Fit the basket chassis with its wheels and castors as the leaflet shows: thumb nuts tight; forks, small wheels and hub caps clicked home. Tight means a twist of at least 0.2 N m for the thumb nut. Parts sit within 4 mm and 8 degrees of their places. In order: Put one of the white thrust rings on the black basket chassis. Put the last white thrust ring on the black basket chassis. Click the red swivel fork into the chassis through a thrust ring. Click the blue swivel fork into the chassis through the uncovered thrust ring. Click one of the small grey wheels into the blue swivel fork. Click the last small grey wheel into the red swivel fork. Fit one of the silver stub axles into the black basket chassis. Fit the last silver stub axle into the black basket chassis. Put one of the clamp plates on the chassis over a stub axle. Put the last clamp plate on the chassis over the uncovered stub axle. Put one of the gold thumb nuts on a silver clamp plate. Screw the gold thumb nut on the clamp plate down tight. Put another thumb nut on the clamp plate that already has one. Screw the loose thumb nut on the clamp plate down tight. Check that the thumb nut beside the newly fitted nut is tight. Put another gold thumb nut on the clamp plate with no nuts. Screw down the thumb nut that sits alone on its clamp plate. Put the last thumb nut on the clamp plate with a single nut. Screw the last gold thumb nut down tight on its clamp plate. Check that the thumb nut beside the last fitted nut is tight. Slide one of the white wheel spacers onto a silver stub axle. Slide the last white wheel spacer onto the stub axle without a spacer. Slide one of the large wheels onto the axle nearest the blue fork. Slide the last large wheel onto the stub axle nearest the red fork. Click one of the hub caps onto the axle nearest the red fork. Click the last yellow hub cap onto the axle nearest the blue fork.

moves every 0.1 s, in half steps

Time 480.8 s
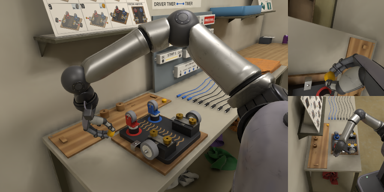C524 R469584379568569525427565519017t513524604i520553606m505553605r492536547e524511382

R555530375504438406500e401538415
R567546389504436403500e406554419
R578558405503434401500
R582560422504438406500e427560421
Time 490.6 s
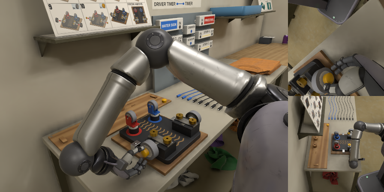C524 R494594362570502572499600499033t513516604i520561605m505561605r492535551e506520365

R498498497t500501500r500499504
R483492485497506509500
R469482480494514523500m501501500
R472460498487528552500
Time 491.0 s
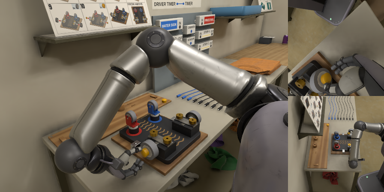C524 R492593360572508569492600497033t513517604i520562605m505562605r492534555e506519364

R486442526481542576500e602420576
R503426551476552596500e655408607
R514422563473556606500e691420617
R519420567474558607500e717444613
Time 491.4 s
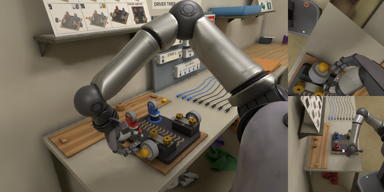C524 R491585366574546549451587494033t513517604i520562605m506562605r492534555e525506378

R521422570474558607500e730478603
R525430575477558601500e729532605
R528438580479556594500e716600612
R532450590483556584500e692662609
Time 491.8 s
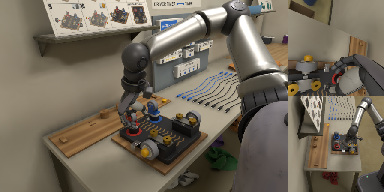C524 R494575377547586520412547507033t513517604i520562605m506562605r492534555e560507396

R531460600486556575500e660704589
R535470612489556566500e630722559
R538480624493556553500i500501500
R545490637497558541500
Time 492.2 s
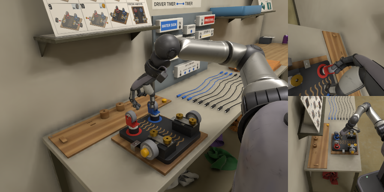C524 R498570396511599502407510535033t513517604i520562605m506562605r492534555e583539408

R549500650499558530500e566636487
R551508661501556519500
R557518672501556509500
R558522678502556503500
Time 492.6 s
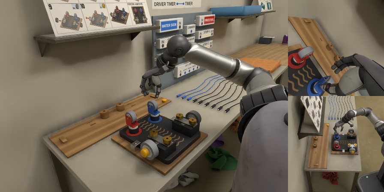C524 R505571420499600500421500561033t513517604i520563605m506562605r492534555e592557406

R558526681502556499500
R556526682501554497500
R556526682501554497500t500499500m500501500
R554526679501552497500
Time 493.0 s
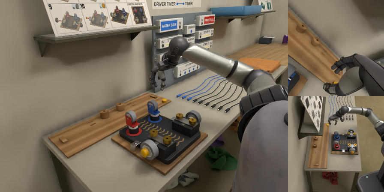C524 R513574449499600499442500582034t513516604i520563605m506563605r492534555e593559405

R553530670501550497500
R544538639503542498500
R535550605503532498500
R521560566503520498500
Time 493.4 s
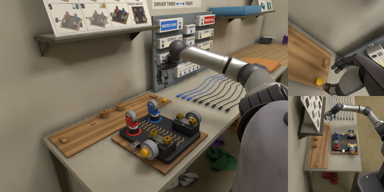C524 R519581470499600499461500592035t512516604i520563605m506563605r492534555e590554407

R512570535
R506576515
R502574506
R501556502
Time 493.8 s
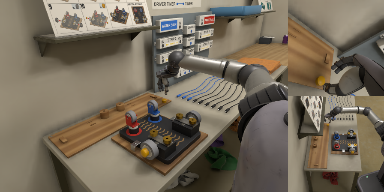C524 R520592473500600500464500593035t512516604i520563605m506563605r492534555e590555407

hold
hold
hold
hold
hold
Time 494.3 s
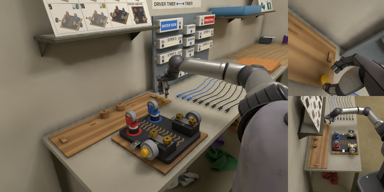C524 R520595473500600500464500593035t512516604i520563605m506563605r492534555e590555407

hold
hold
hold
R498498497
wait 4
R502512499500502500500
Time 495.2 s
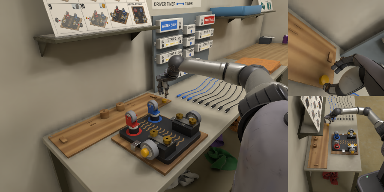C524 R520595473500600500464500593035t512516604i520563605m506563605r492534555e590555407

R503528498
R503538498
R502540499
R499528498
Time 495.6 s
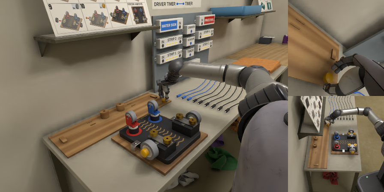C524 R521601473500600500465500594035t512516604i520563605m506563605r492534555e590556406

hold
R501506497
Rt500504500i500496500m500496500
Rt500505500i500495500
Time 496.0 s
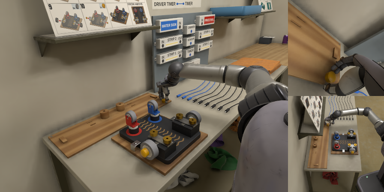C524 R521602473500600500465500594031t513518604i520561605m506561605r492534555e590556406

Ri500495500m500496500
R499498498t500504500i500495500m500496500
Rt500503500i500495500m500496500
Rt500503500i500495500m500496500
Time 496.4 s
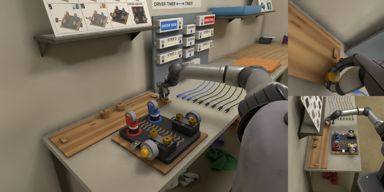C524 R521602473500600500465500594021t513522604i520555605m506556605r492534555e590556406

Rt500504500i499495500m500496500
Rt500499500i499500500m500495500
Rt500503499i499498499m500499499
Rt501510497i499495498m499497498r500500499
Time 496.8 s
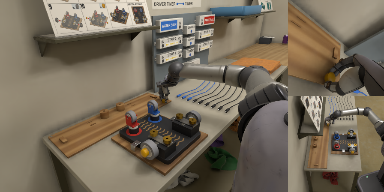C524 R521602473500600500465500594020t513521604i520553605m506554605r492534555e590556406

Rt501517496i499492498m499496498r500500497
Rt501512497i499494499
Ri499494498
Rt501511497i499493498m500495498r500500498
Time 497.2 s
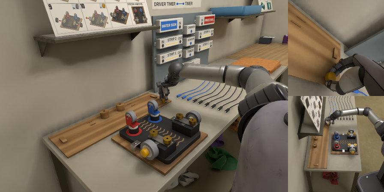C524 R521602473500600500465500594018t512524604i520553606m505554605r492534552e590556406

Rr500500498
Rt501512497m500494498r500500498
Rr500500498
Rr500500498
Rt501513496i499493498r500501498
R502494496498502501500
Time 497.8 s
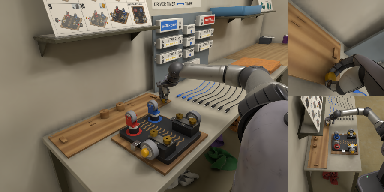C524 R521602473500600500465500594018t512524604i520553605m505554605r492534549e590556406

R509466484489504505500t501514496i499492498r500501499
R519436468477508513500r500501499
R538418435456516525500t501514496i499492497m500493497
R557416406434522535500t501515495r500501499
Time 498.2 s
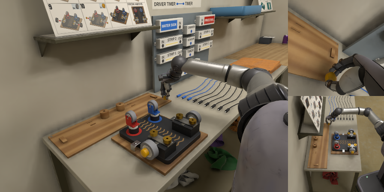C524 R523595469494599490469507595017t512524604i520552606m505554605r492535547e593559405

R571426384417528545500i498492497
R579440374407530549500
R583462373404530551500
R585486377402530552500e554576437
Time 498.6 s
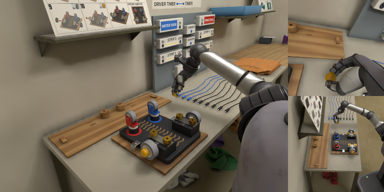C524 R532586453470585456477538589017t512524604i520552605m505554605r492536547e600570399

R587516383401532553500e564572420
R587540390400532551500e576556402
R585556394401532550500e584536389
R574562399409530547500e583516388
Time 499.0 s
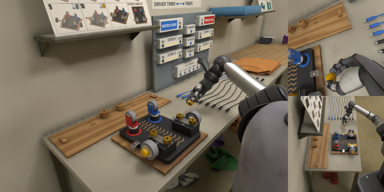C524 R546588432440535428473576559017t512524604i519551605m505555605r492536547e611581385

R544550412430524536500e567506403
R511532427455516523500e546498430
R493514451476508511500e527496458
R489506473489504505500e513496479
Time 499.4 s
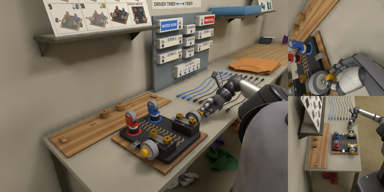C524 R551593421430503429465586538016t512524604i519551605m505555605r492536547e620581372

hold
hold
R498500497
hold
hold
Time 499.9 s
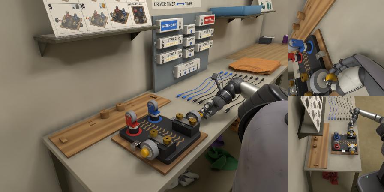C524 R550594419429500430465587536016t512524604i519551605m505555605r492536547e620581371

R489496495502500499500
R482496491502500496500
R478496486
R480496485t502515496i500495499m500491497
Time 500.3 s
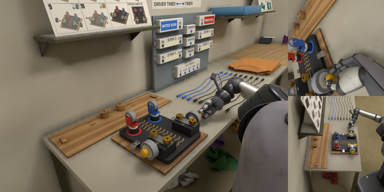C524 R548593418429501430466587536016t512524604i519551605m505555605r492536547e621581371

R485498488
hold
hold
hold
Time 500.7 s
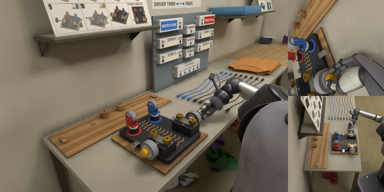C524 R547593416429502430466587537016t512524604i520551605m505555605r492536547e621581371

hold
hold
R493500493t502518494i498493497m499489495
R488500489t503526489i497489495m499485493
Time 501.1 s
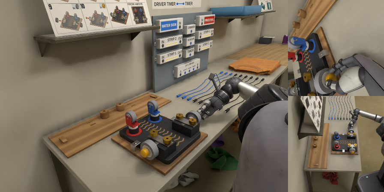C524 R547593416429502430466587537016t513524604i520550605m505555605r492536547e621581371

R484500484t503527488
R483500482t503529488i498488496m500484493e507494495
Re507492495
hold
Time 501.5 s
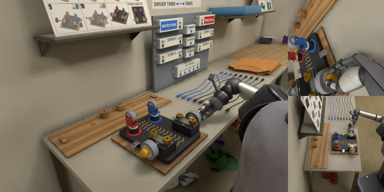C524 R546593415428501430466587537015t514524604i520549605m506554604r492536547e622580370

hold
hold
hold
R497498495
R505498504
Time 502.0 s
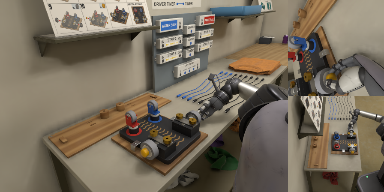C524 R546593415428502430466587537015t514524604i520549605m507554604r492536547e622579370

R505498504
hold
R502500503
R501500502t500525489i498491496m497485493
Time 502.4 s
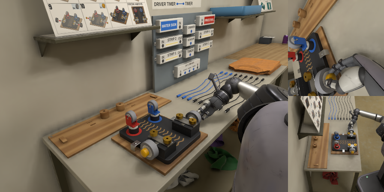C524 R546593416429502430466587536015t514525604i520549605m507554605r492536547e622579371

Rt500521492i498493497m498487494
Rt500524490i498491496m498485493
Rt500520493i499493497m500488495
Rt500507498i500497499m500496498
Rt500499500i500501500m500501500
Rt500498500i500502500m500502500
Rt500497500i500503500m500503500
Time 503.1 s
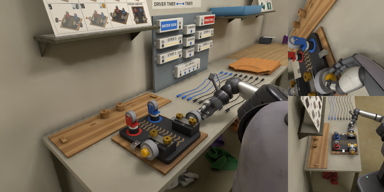C524 R547593416429502430466587536019t513522604i521551605m505556605r492536547e622579371

Rt500497500i500504500m500504500
Rt500494500i499509500m500506500r500499504
Rm500503500r500498505
Rt499497500m500502500r500498506
